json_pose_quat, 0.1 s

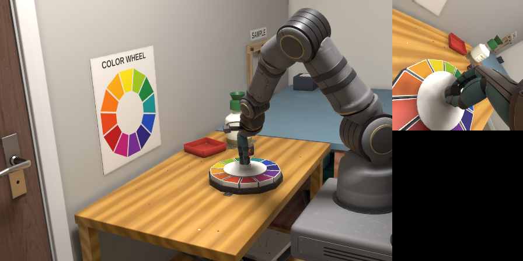R 439 -162 68, -1 1 -100, 58 -81 -1, 23, tips 13 20 104, 18 56 105, 3 55 105. Base. Camera -119 1016 552, 50 -82 -29, -86 -51 -6
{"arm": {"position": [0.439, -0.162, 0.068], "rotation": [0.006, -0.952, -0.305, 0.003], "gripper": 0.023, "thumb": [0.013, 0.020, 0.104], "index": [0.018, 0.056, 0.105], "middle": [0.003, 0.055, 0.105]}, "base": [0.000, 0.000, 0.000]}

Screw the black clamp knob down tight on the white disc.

{"arm": {"position": [0.439, -0.163, 0.068], "rotation": [0.002, -1.000, -0.001, 0.000], "gripper": 0.009, "thumb": [0.015, 0.049, 0.093], "index": [0.017, 0.038, 0.099], "middle": [0.004, 0.048, 0.102]}}
